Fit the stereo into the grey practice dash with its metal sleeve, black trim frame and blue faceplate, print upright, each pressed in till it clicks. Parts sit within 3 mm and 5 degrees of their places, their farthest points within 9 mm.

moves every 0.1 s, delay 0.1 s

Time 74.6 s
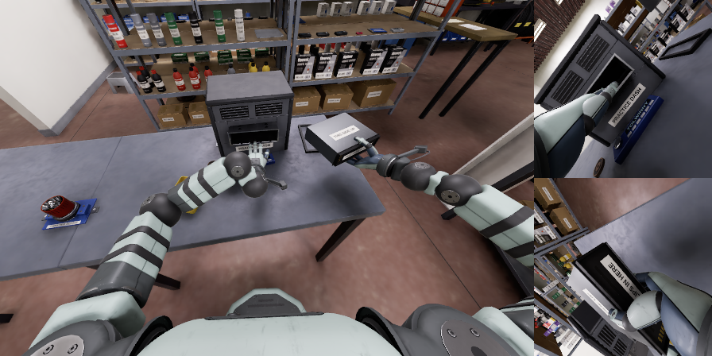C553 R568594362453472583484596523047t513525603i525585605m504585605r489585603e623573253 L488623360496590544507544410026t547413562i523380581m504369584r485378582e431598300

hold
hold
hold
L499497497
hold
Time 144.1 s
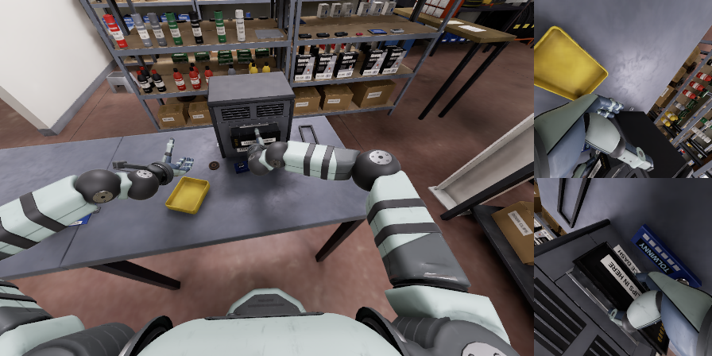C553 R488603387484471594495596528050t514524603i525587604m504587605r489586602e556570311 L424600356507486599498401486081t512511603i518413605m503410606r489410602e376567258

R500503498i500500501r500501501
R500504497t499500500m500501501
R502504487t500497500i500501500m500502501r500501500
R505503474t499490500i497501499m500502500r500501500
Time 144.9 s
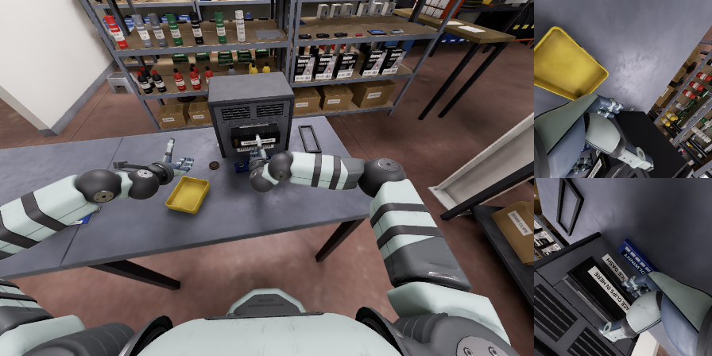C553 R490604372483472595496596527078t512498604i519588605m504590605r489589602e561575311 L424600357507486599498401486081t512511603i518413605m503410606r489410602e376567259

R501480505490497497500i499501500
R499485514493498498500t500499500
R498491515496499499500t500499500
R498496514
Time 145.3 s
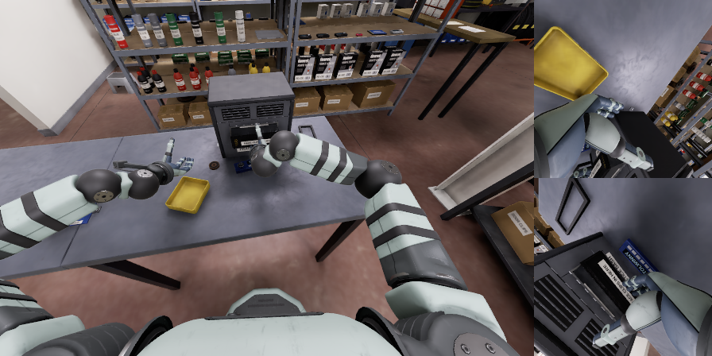C553 R490597375478485596498599515081t512490603i518589604m504590605r489590602e560577311 L424600357507486599498401486081t512511603i518413605m503410606r489410602e376567259

R498499517
R498499521
R497499525
R497499525
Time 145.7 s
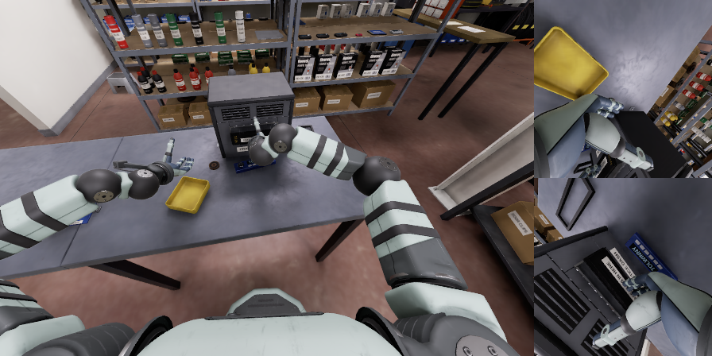C553 R488597383478486597499599514081t512490603i518589604m503590605r489590602e558575312 L424600357507486599498401486081t512511603i518413605m503410606r489410602e376567260

R498499520
R499499515
R499498514
R499498517
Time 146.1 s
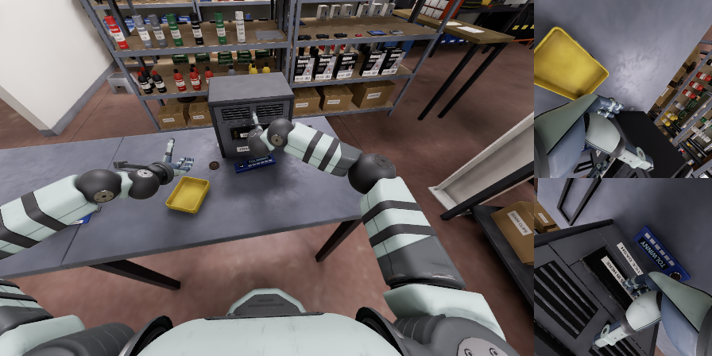C553 R487597391477487597499599513081t512490603i518589604m504590604r489590602e555573313 L424599357507486599498401486081t512511603i518413605m503410606r489410602e376567261

R499499517m499500503
hold
Ri499500500m498499504
R500500515505501502500m498499504
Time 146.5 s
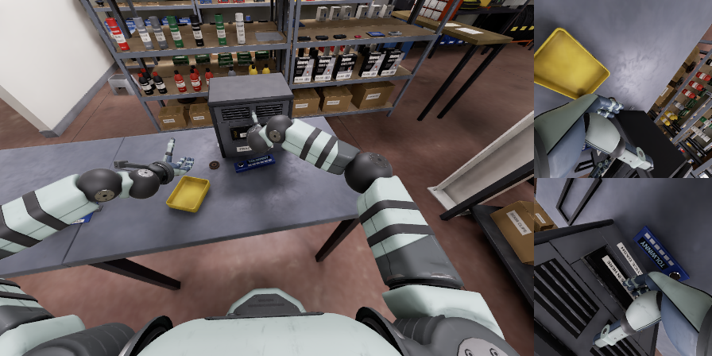C552 R486597393477490597500599510081t512489603i518589604m504590603r489590602e552572315 L424599358507486599499401486081t512511603i518413605m503410606r489410602e376567262

Rm498499505
hold
hold
Rm498499504
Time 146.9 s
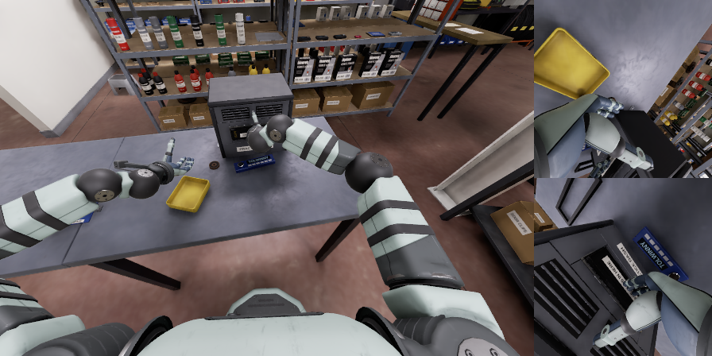C552 R486597393476491597500600510081t512489603i517589604m504590604r489590602e552572315 L424599358507486599499401486081t512511603i518413605m503410606r489410602e375567263

hold
hold
hold
hold
Rm498499504
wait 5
Rm498498502
hold
Rm498499502
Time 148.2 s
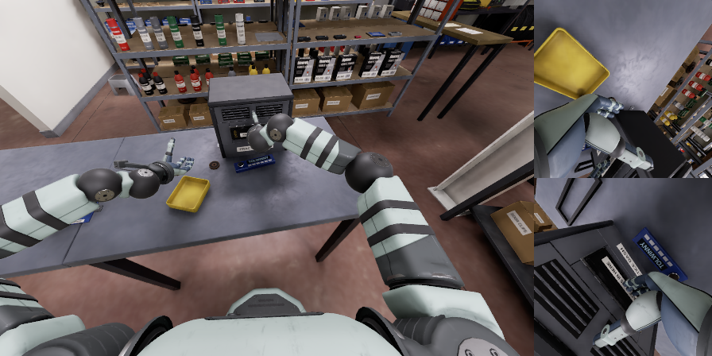C552 R486597393476491597500600509081t512489603i517589604m503589606r489590602e552572315 L424599359507486599499401486081t512511603i518413605m503410606r489410602e375567263

hold
hold
hold
Rm499500502
hold
hold
hold
hold
hold
Rm498500503
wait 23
Rm497500504
hold
hold
hold
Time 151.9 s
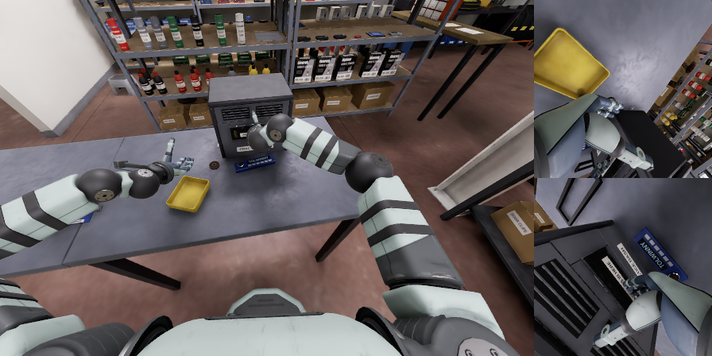C552 R486596393476491597500600509081t512489603i517589604m503590606r489590602e552572315 L424599358507485599499401486081t512511603i518413605m503410606r489410602e375567263

Rm498500502
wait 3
Rm498501501
hold
Rm499500501
hold
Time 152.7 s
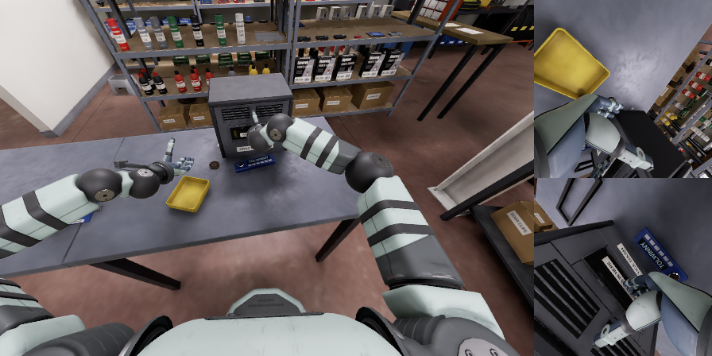C552 R486596393476491597500600509081t512489603i517589604m503590605r489590602e552572315 L424599359507486599499401486081t512511603i518413605m503410606r489410602e375567263

hold
hold
hold
Rm498501503
hold
Rm498500504
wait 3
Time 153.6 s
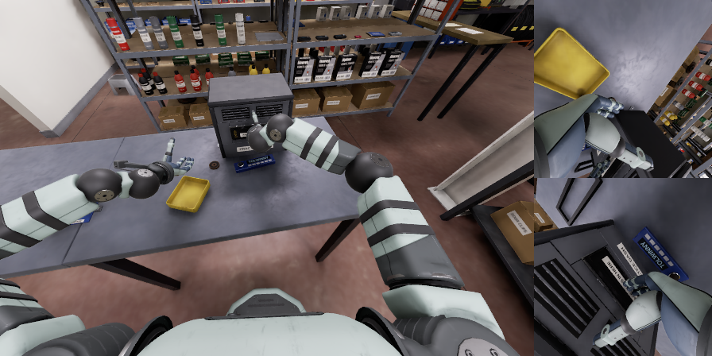C552 R486596393476491597500600510081t512489603i517589604m503590605r489590602e552572315 L424599358507485599499401486081t512511603i518413605m503410606r489410602e375567263

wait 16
Rm498500502
hold
hold
hold
hold
hold
hold
hold
hold
hold
hold
hold
hold
hold
Rm499500503
hold
hold
hold
Rm498500503
hold
hold
hold
hold
hold
R499500510504501501500t500503501i500497501m499497502r500497500 Lt500494501i500502500m500503499r500503500
R499500503503501501500t500506501i500494501m500493501r500494500 Li500503500m500505499r500505500
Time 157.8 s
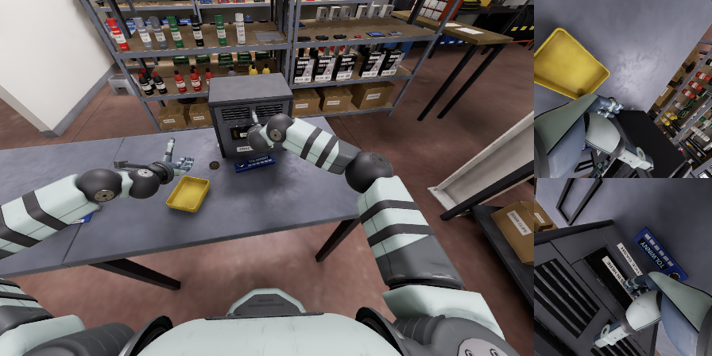C552 R486596393476491597500600509081t512489603i517589604m503590605r489589602e552572315 L424599358507486599499401486081t512510603i518413605m503410605r489410602e376567262

R500501495502501501500t500509501i500491501m500489500 Lt500496501i500502500m500505500
R502500486502500501500i501494500m500490500r500495500 Lt500495501m500501500r500503500
R504501479501499500500t500505500i501496500m500496500r500495500 Lt500500501m500502500
R505504478499499500500t500502500i500499500 Lm500501500
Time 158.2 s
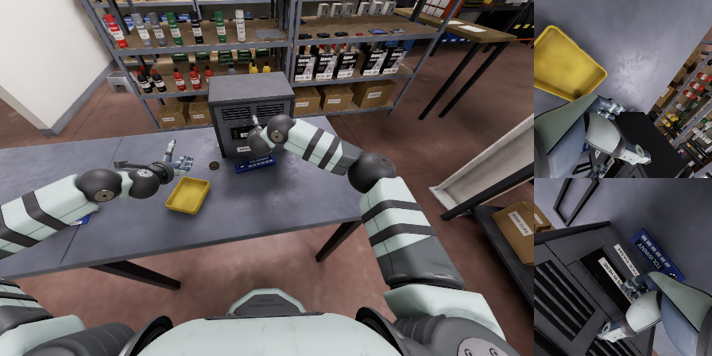C553 R487597387476492597501600508069t513498604i518580605m503580605r489582602e555572311 L424600357507486599498401487074t512504605i517420607m503415605r490416602e377567259

R504513487496499500500t500507501i500496501m500498500
R503520498494499499500t500501500i500499500m500498500r500499500
R502519507494498499500t500499500
R500514511495498500500
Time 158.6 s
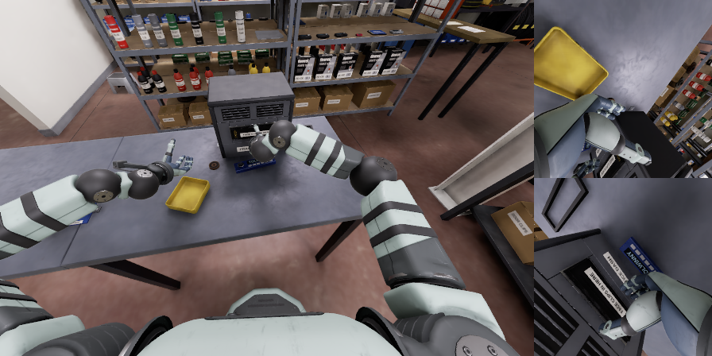C553 R488604384474499597501600502063t513502605i518577606m504579605r489580602e556575312 L424600357507486599498401486075t512505605i517420607m503416605r490416603e376567260

R499508513497499500500i500501500
R499503513
R499500511
R500499509
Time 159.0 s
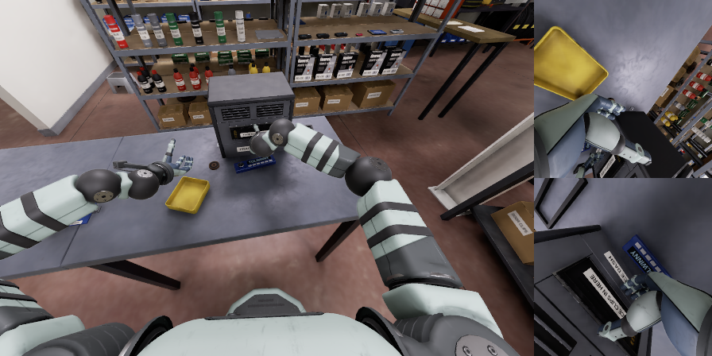C553 R487607390473502596502600498066t512500605i518579605m504579605r489579602e554575312 L424600357507486599498401486075t512505605i517420607m503416605r490416603e376567259

R500499505
hold
hold
hold
hold
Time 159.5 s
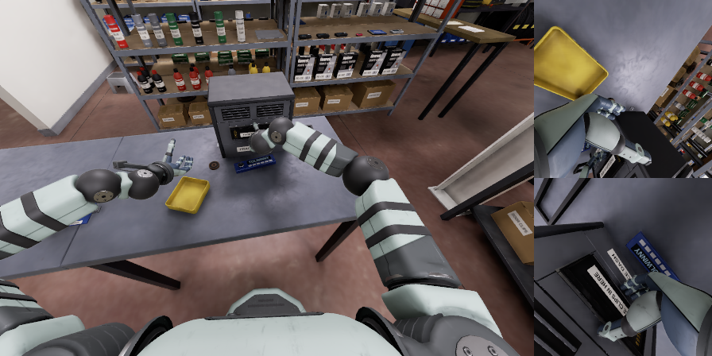C553 R487607392473502596502600498066t512500605i518579606m504579605r489579602e552575312 L424600357507486599498401486075t512505605i517419607m503416605r490416603e376567259

R502499499
R503501499 L502500500
R503501499 L503500501
R503501499
hold
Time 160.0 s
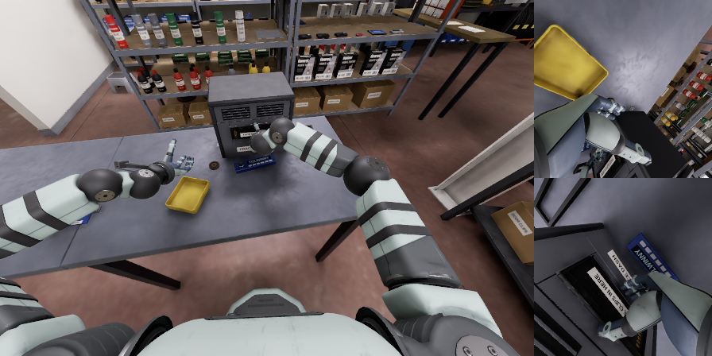C553 R488608392473502596502600498066t512500605i518579606m504579605r489579602e553575312 L425600357507486599498401486075t512505605i517419607m503416605r490416603e376567260

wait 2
Rt500502500i500498500m500497500r500497500
Rt500505500i500495500m500494500r500493500
Rt500508500i500491500m500491500r500491500
Rt500510500i500490500m500490500r500490500 Li500497499
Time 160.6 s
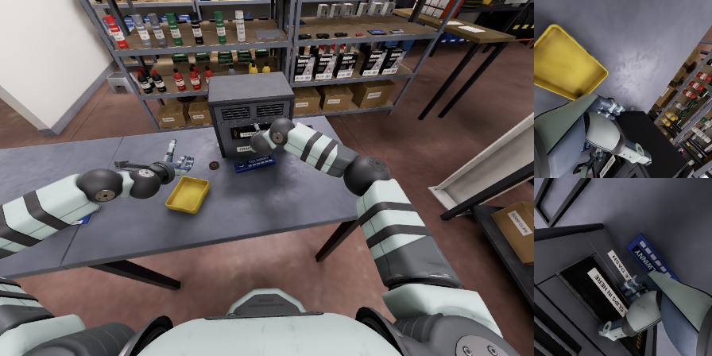C553 R488608392473502596502600498061t513502605i518576606m504576605r489576602e553575312 L425600357507486599498401486075t512505605i517419607m503416605r490416603e376567260

Rt500509500i500495500m500495500r500495500
Rt500498500i500496500m500495500r500495500
Rt500502500m500499500r500495500
Rt501518498i500490499m500495499
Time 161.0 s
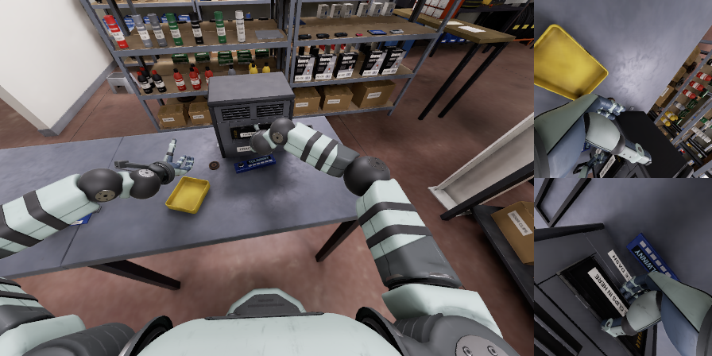C553 R488608392473502596502600498048t513507605i518568606m504568605r489568602e553575312 L425600358507486599498401486075t512505605i517419607m503416605r490416603e376567260

Rt503534493i499483497m500492498
Rt503539489i499480495m500490497r500495499
hold
Rt503538489i500478495m500487497
Rt503535490i500480495m500488497
Rt502530493i500483497m500490498r501496500
Rt501523496i499487498m500492499r501497500
R501499498t501514498i500492499m500495499r500498500
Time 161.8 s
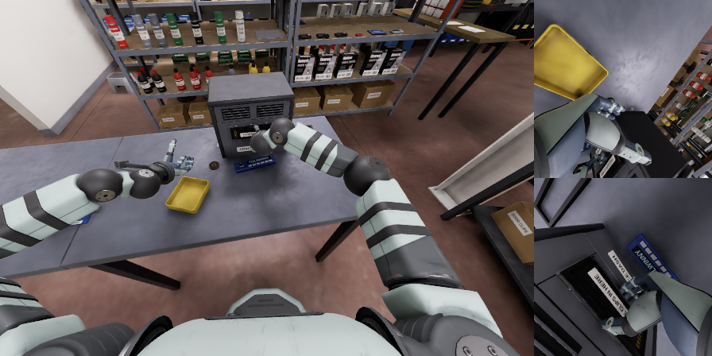C553 R488608392473502596502600498044t513509605i518566605m503566605r490566602e553575312 L425600358507486599498401486075t512505605i517419607m503416605r490416603e376567260

R501499496t500511499i500494499m500496499r500499500
R501499495t500509499i500495499
R502499493t500514499i500493499
R502499492t501522497i499489498m500494499r500498500
Rt502531493i499484497m500491498r500496499
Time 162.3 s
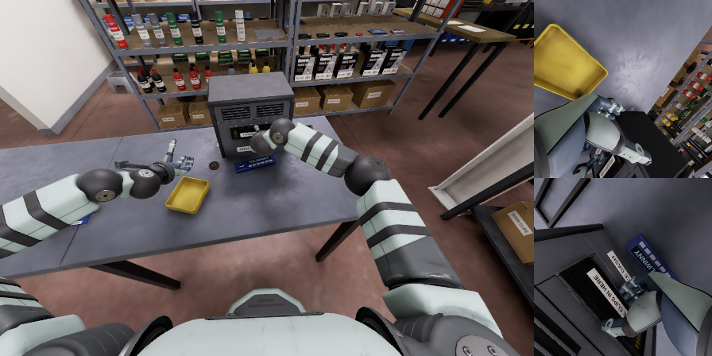C553 R488608391473503596502600498046t513508605i518566605m503566605r489565602e554575311 L425600357507486599498401486075t512505605i517419607m503416605r490416603e376567259

R501498498t502533492i499482496m500489497r500495499
R501499498t502533492i500481496
hold
Li500497499
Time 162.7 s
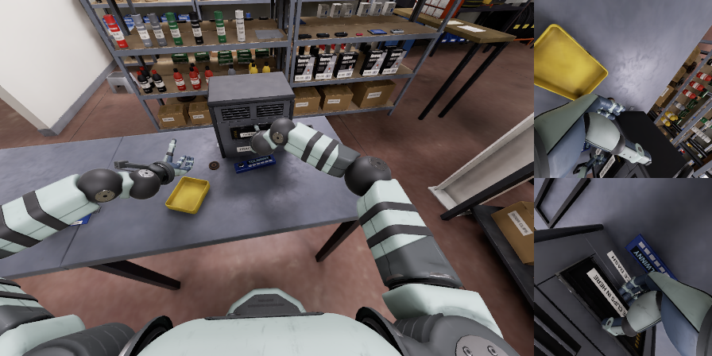C553 R488608391473503596502600498044t513509605i518566605m503566605r489563602e554575312 L425600357507486599498401486075t512505605i517419607m503416605r490416603e376567260

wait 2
Rt502529494i499484497m501490498
R501499495t501521497i499488498m501493499r500498500
R502499493t500517498i499490499m501494499
R502499492t500515498i499492499m500494499r500499500
R502499491t500513499m500495499r500499500
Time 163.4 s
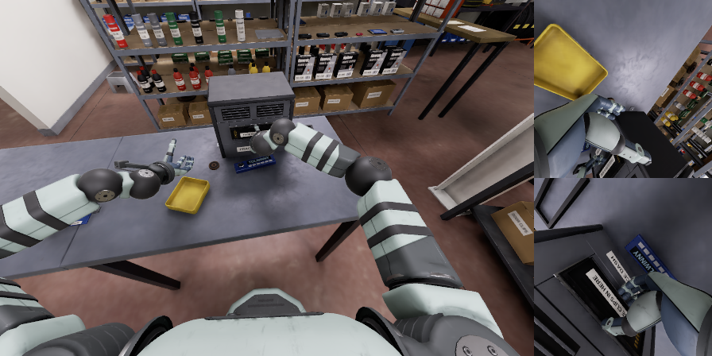C553 R488608390473503596502600498045t513508605i518566606m504566606r489562602e554575311 L425600357507486599498401486075t512505605i517419607m503416605r490416603e377567259

R503499492t501512498i500494499r500502500
R502500495t500495501i501505501m500503501r500503500
Rt500493501r500503500
Rm500503500
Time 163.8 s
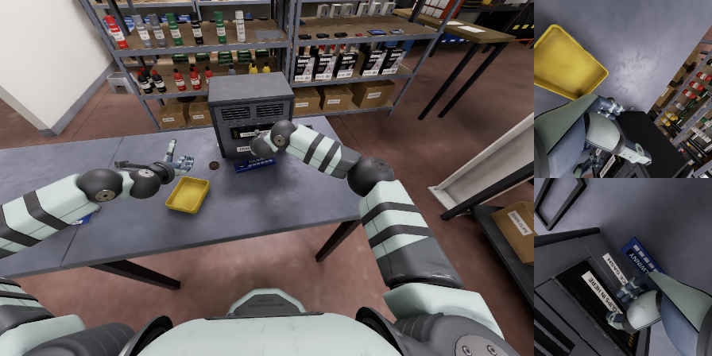C553 R488608388473502596502600498032t513518604i518561605m504563605r489564602e555576312 L425600358507486599498401486075t512505605i517419607m503416605r490416603e376567260

Ri500502500
Rt500501500i500499500m500499500r500499500
Rt500498500i500503500m500502500r500503500
Rt500494500i500506500m500506500r500506500
Rt500490500i500510500m500510500r500510500
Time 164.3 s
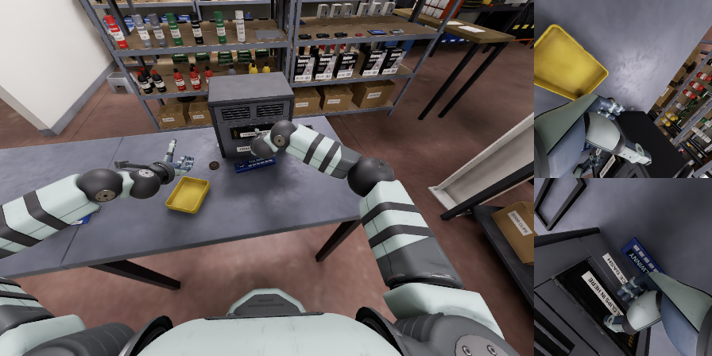C553 R488608388473502596502600498039t513514605i518565606m504565605r489566602e555576312 L425600357507486599498401486075t512505605i517419607m503416605r490416603e376567260

Rt500491500i500509500m500509500r500509500
Rt500494500
hold
hold
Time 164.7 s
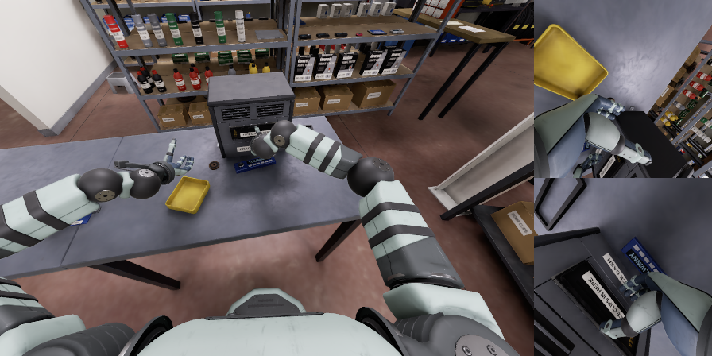C553 R488608388473502596502600498059t513504605i518575606m504575605r489576602e555576312 L425600357507486599498401486075t512505605i517418606m503416605r490416603e376567260

hold
R500499502
R500498507
R499497509
R499497508499500500500 Li500498499
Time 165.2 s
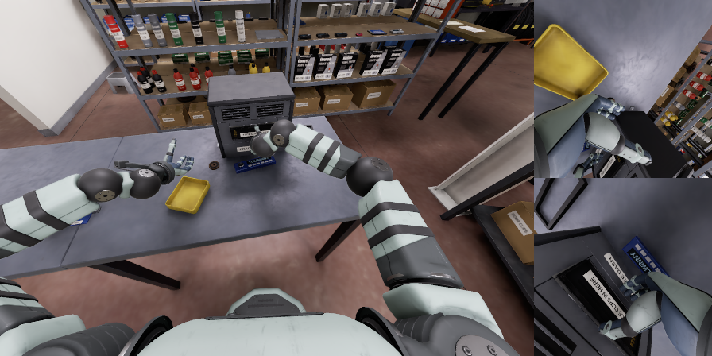C553 R488608390473502596502600498060t513503605i518576606m504575605r489576602e554575312 L425600357507486599498401486076t512505605i517418606m503416605r490416603e376567260

R500498504
hold
R501499499
hold
Ri500501500r500499500
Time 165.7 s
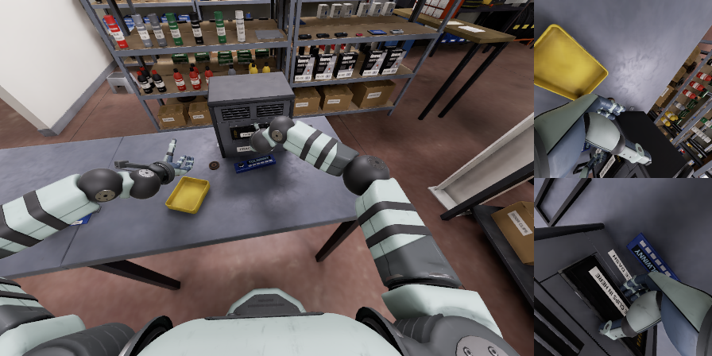C553 R488607392473503596502600497060t513503605i518576606m504575605r489576602e552574312 L425600357507486599498401486075t512505605i517420607m503416605r490416603e376567260

Rt500504500i500498500m500496500r500496500
Rt500507500i500494500m500493500r500492500
Rt500510500i500491500m500490500r500490500
Rt500511500i500490500m500489500r500489500
Rt500499500i500497500m500499500r501500500
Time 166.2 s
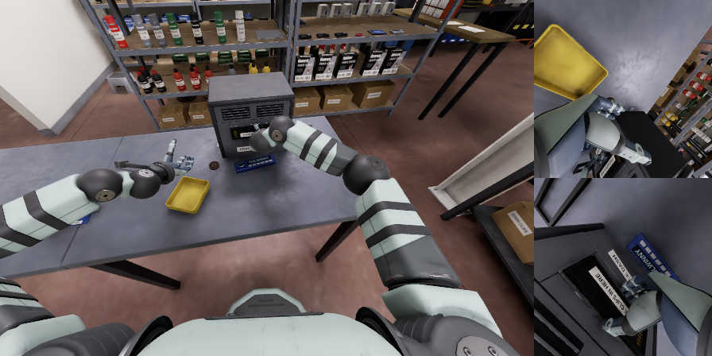C553 R487607392473503596502600497048t513509605i518569606m504569606r489568602e552574312 L425600357507486599498401486075t512505605i517420607m503416605r490416603e376567260

Rt501515498i499495499m500497499r500498500
Rt502530494i499488498m500493498r500496499
Rt503539488i499481496m500488497
Rt503536489r500494499
